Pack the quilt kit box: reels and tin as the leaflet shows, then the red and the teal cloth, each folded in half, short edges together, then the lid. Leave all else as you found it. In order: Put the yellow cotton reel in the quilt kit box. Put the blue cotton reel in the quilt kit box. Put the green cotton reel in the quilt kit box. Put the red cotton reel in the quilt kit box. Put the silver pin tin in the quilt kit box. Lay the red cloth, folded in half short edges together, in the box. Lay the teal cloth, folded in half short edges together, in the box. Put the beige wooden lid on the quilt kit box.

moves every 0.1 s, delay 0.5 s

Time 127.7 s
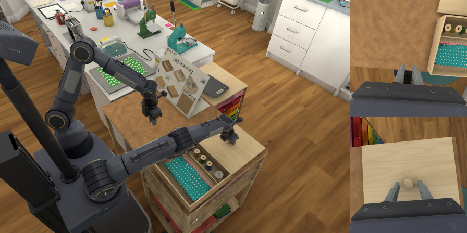C548 R578782459529593523562500421050e508702397 L470743459500600500561500421018e410638465

R503503501500500500460
R503502501
R503502501500500500460
R503502501500500500470
hold
hold
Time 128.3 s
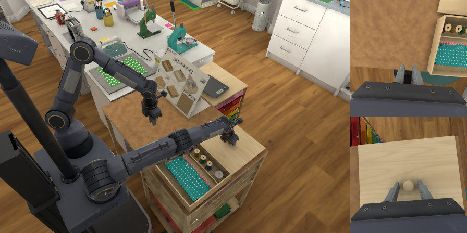C548 R578783459529593523561500421050e507703398 L470743459500600500561500421018e410638465

R503500501
R503494501
R503484501
R503471501
R501463500
R498459497
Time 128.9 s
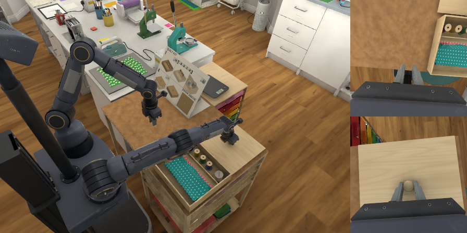C548 R578783459529593523561500421027e508703398 L470743459500600500561500421018e410638465

R491465492
R481476483e494447476
R472488475
R467496471
R467500471
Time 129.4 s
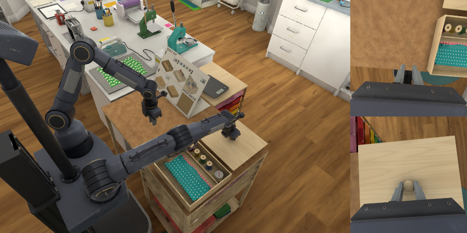C548 R577769458530593523561500421027e507691395 L470743459500600500561500421018e410638465

R465502470
R466502470
R466501470
R466501470
R466501470
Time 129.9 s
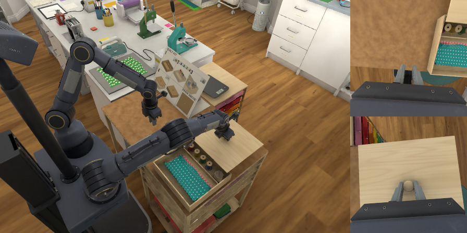C548 R563761447530592523561500421027e503668382 L470743459500600500561500421018e410638465

R467502471
R467502471
R467503471
R468505471
R469508472
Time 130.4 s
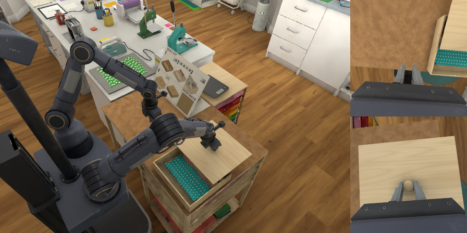C548 R545761431530593523562500421027e495653374 L470743459500600500561500421018e411638465

R472510475
R478509480
R490506489
hold
R503501500
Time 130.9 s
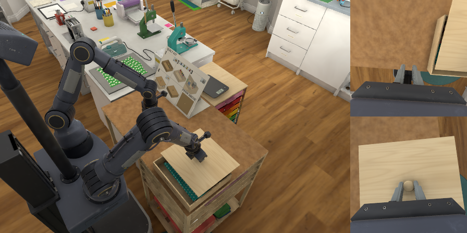C548 R527763416530593523562500421027e486643371 L470743459500600500561500421018e411638465

hold
R502501500
R502503500
R502506500
R502507500
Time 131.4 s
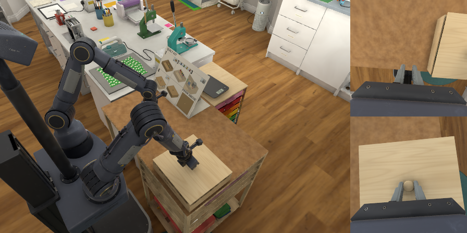C548 R521765411529593523561500421027e483642374 L470743459500600500561500421018e411638465

R502506499
R502506499
R502507499
R503506500
R503505500
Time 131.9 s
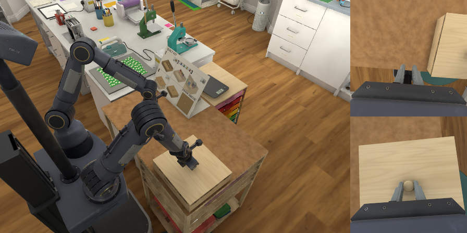C548 R521767411529593523561500421027e483642376 L470743459500600500561500421018e411638465

hold
L502502500
R503501499
L502501500
hold
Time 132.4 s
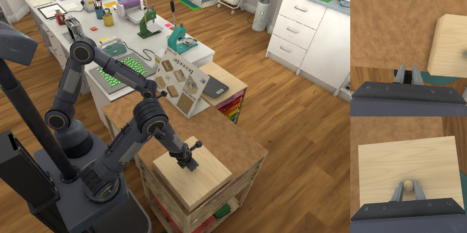C548 R521769411530593523562500421027e484644379 L470742459500600500561500421018e411638465

hold
hold
hold
R502501499500500500522
hold
